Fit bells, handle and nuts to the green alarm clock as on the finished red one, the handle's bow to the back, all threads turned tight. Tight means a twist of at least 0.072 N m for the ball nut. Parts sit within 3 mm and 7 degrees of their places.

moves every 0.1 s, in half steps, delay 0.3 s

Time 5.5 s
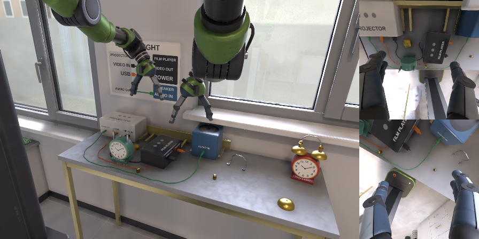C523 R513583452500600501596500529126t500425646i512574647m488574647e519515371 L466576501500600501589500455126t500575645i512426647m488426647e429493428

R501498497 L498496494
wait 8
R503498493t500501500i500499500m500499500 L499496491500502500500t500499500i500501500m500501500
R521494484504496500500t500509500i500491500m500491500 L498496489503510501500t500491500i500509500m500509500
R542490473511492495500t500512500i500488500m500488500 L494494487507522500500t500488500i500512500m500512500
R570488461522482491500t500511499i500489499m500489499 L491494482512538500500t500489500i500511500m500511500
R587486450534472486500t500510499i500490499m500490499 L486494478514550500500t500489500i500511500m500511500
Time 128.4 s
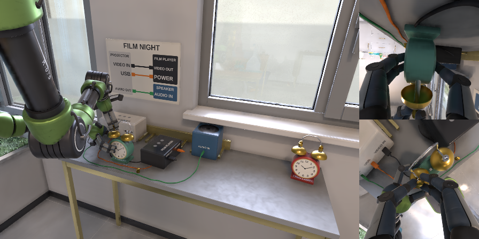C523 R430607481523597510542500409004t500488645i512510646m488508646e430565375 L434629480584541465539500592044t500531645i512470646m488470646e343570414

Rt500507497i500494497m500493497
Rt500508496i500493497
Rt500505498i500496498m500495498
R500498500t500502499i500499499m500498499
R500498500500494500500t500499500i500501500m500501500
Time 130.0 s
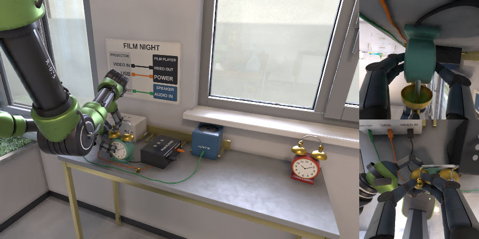C523 R430607481507596526597500476008t500487646i512512647m488511647e435565377 L434629480584542465539500592044t500531645i512470646m488470646e343570414

R499500501499584501500t500511495i500492496m500489495
R497500503500616500500t500509496i500494497m500492496
R497498503500626500500t500506498i500496499m500494498
R497498503501628499500t500507497i500496498
R499498504503622500500m500494498
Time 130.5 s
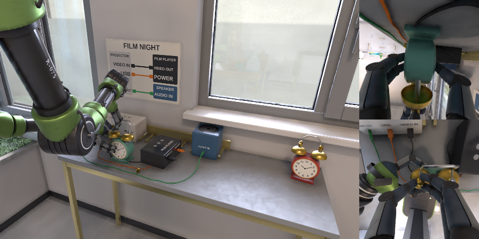C523 R430607481510597524593500462004t500489645i512510646m488509646e434565376 L434629480584542465539500592044t500531645i512470646m488470646e343570414

R500498503503586500500t500505498i500498499m500497499
R500498500503540500500t500499500i500502500m500503500
R500498497501472499500t500496500i500504500m500506500
R500500494499420499500t500495501i500504500m500506500
R502500493499384499500i500503500m500505500
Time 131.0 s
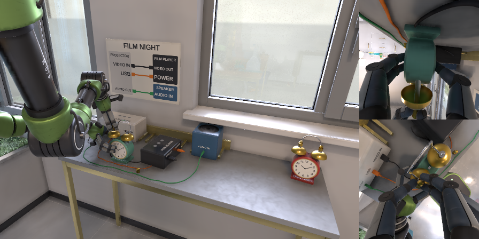C523 R430607482524597508530500404004t500489645i512510646m488508646e429565376 L434629480584541465539500592044t500531645i512470646m488470646e343570414

R504500493500374500500
R504498496501370501500m500501500
R503498497501378501500t500505500i500496500m500496500
R501498499501412501500t500506500
R500498497500454503500t500506500i500495500m500495500
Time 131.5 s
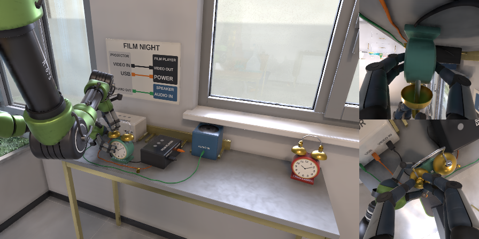C523 R430607481519597518572499431015t500484646i512515646m488515646e432566374 L434629480584542465539500592044t500531645i512470646m488470646e343570414

Rt500506500i500495500m500495500
R500500497499504501500t500500499i500495500m500500499
R500500500500542500500t500504498i500498499m500498499
R499500501500584500500t500508496i500496498m500495498
R496500501500614500500t500513495i500494497m500492497
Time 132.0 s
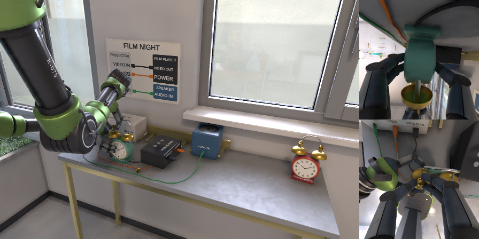C523 R430607481505596526598500482006t500489646i512511647m488512647e435564378 L434629480584542465539500592044t500531645i512470646m488470646e343570414

R497498503500626500500i500494497m500492497
R497498503500628500500t500512495
R499498504503622500500t500509496i500495498m500495498
R500498503503588500500t500503499i500498500m500499500
R500498500503540500500t500499500i500501500m500501500
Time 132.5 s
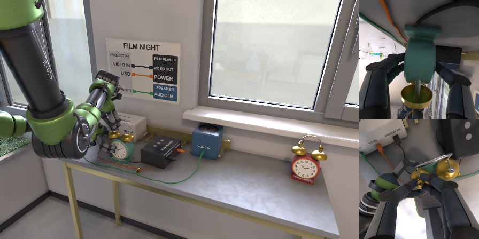C523 R430607481518597518573499431003t500490646i512509646m488510646e432566374 L434629480584541465539500592044t500531645i512470646m488470646e343570414

R499498496501474499500t500497500i500502500m500502500
R500500494501420499500t500497500i500503500m500503500
R502500493501386499500t500497500i500503500m500504500
R503498494501374501500m500501500
R504498496501370501500
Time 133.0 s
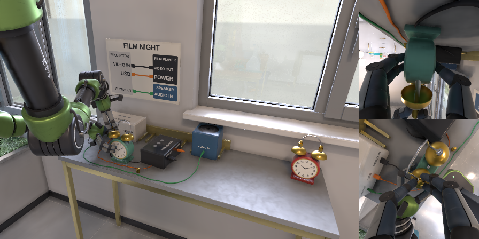C523 R430607482524597507530500404007t500488646i512511647m488512646e429565376 L434629480584541465539500592044t500531645i512470646m488470646e343570414

R503496497501378501500t500505500i500495500m500496500
R501498499501414501500t500506500
Rt500506500i500494500m500496501
R501498499499486501500t500501499i500499499m500498500
R501500499499502501500t500505498i500496498m500497499
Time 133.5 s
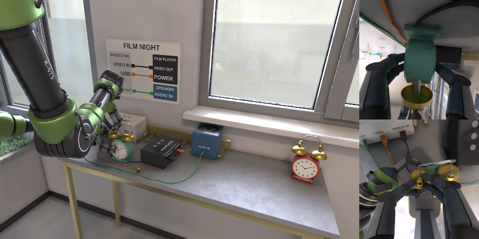C523 R430607481510596524593499463010t500486646i512513647m488513646e434565376 L434629480584542465539500592044t500531645i512470646m488470646e343570414

R500500500499540501500t500509496i500493497m500494497
R499500501499584499500t500512494i500490496m500492496
R496500501499616499500i500492497
R497498503500626500500t500512495i500492497
R497498503503628500500
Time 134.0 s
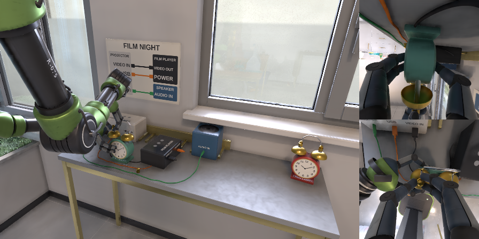C523 R430607481506597525597500476004t500489646i512510647m488511647e435564378 L434629480584541465539500592044t500531645i512470646m488470646e343570414

R499498504503622500500t500509497i500494498m500495498
R499498501503588500500t500503499i500498500m500498500
R499498501503540500500t500499500i500501500m500501500
R499498496501474499500t500498500i500502500m500502500
R500500494501420499500t500497499i500503499m500503499
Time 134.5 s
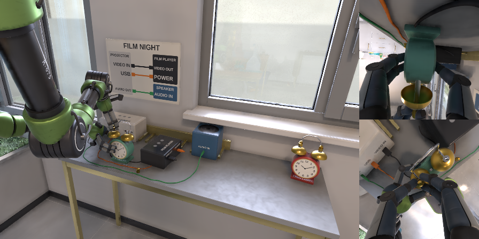C523 R430607482523597510543499410003t500489645i512509647m488510646e430565375 L434629480584541465539500592044t500531645i512470646m488470646e343570414

R502500493501386499500t500497499i500502499
R503498494501374501500m500501500
R503496497501370501500t500499500
R503496497501376501500t500503501i500496500m500498501
R501498499501412501500i500495500m500497501
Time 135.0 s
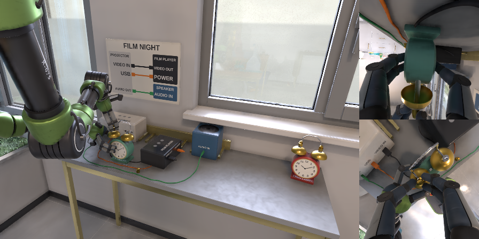C523 R430607481522597515558499419010t500486645i512513647m488513646e431566373 L434629480584541465539500592044t500531645i512470646m488470646e343570414

Rt500504500i500495500m500496500
Rt500506500i500500499m500501500
R500500500499504501500t500504498i500497498m500497498
R500500500497542500500t500507496i500494497m500493497
R499500501499584499500t500508496i500491497m500491497
